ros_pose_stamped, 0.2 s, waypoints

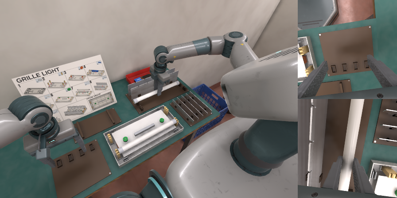R 599 -186 71, 1 0 -100, -100 -3 -1, 25. L 395 344 165, 0 0 -100, -3 100 0, 100. Base. Camera 54 221 734, 57 -37 -73, -51 -86 3
right_pose: {position: {x: 0.5987, y: -0.1856, z: 0.0706}, orientation: {x: -0.719, y: 0.695, z: -0.003, w: 0.002}}
right_gripper: {position: 0.0254}
left_pose: {position: {x: 0.3948, y: 0.3441, z: 0.1653}, orientation: {x: 0.015, y: -1.000, z: 0.001, w: 0.002}}
left_gripper: {position: 0.0995}
base: {forward: 0.0000, left: 0.0000, turn_left: 0.000}

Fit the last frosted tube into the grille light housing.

right_pose: {position: {x: 0.5416, y: -0.1035, z: 0.0777}, orientation: {x: -0.717, y: 0.697, z: 0.001, w: -0.002}}
right_gripper: {position: 0.0214}
left_pose: {position: {x: 0.3950, y: 0.3439, z: 0.1649}, orientation: {x: 0.015, y: -1.000, z: 0.002, w: 0.001}}
base: {forward: 0.0002, left: 0.0005, turn_left: 0.000}
